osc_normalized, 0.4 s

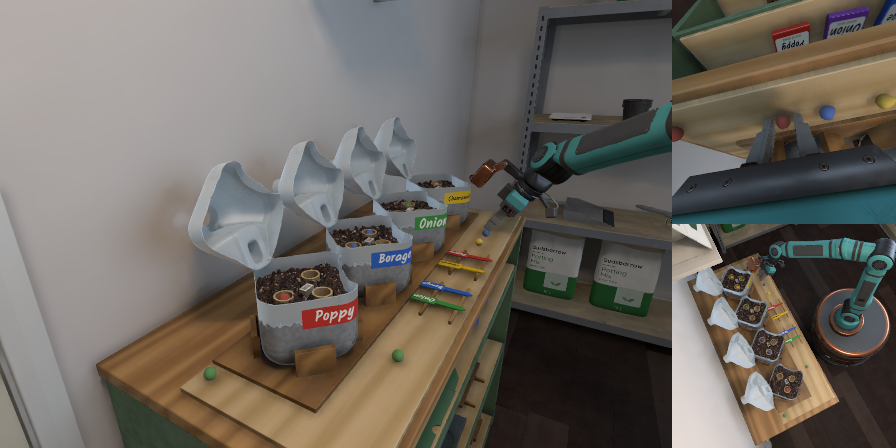R 664 -202 26, 54 18 -82, -32 95 0, 27. Camera 124 787 436, 73 -59 -36, -64 -77 -2

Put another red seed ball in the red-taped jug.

[0.000, 0.003, -0.003, 0.000, 0.000, 0.000, 0.62]
